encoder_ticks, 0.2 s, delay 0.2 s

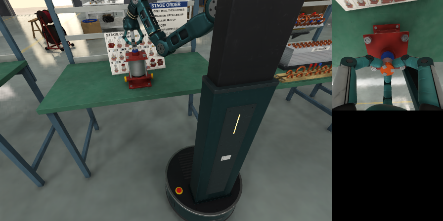R joints -38 50 98 12 -109 170, 471 340 1027, -1 -1 -100, -55 -83 1, 24, tips 0 -21 135, 17 10 136, -18 10 135. Torso joints 616. Base. Camera -584 349 1328, 78 -14 -62, -20 -98 -3
1611,2614,3160,2187,807,3984,24,0,-21,135,17,10,136,-18,10,135,616,0,0,2048

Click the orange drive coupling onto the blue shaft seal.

1613,2603,3154,2188,820,3979,10,0,-5,124,-5,-3,116,4,-2,116,616,0,0,2048
